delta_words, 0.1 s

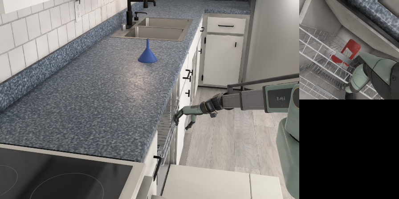R 174 856 1533, -36 93 8, -91 -37 20, 40, tips 15 19 125, 21 74 126, 4 74 126, -12 75 122. Camera 1518, 0 42 91, 100 0 0

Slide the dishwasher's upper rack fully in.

R left 58 away 12 tipaway 0 open 2t500500500i500500500m499505500r500500500
